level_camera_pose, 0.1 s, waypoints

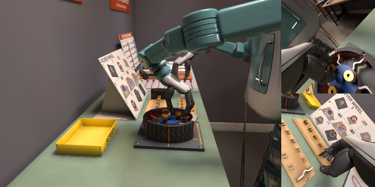R 206 279 1246, 0 100 0, -98 0 -21, 24, tips 15 27 124, 24 66 125, 6 66 125. L 129 306 827, 1 100 1, -97 0 25, 28, tips 15 -25 124, 24 -68 126, 6 -68 125. Base. Camera 387, -1 27 96, 100 2 0
R551570561500600500402500479024t500500500i500500500m500500500 L532577457501600501403500525028t500500500i500500500m500500500 B500500500

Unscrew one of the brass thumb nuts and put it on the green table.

L532577456499600500415499552029t499500500m500501500
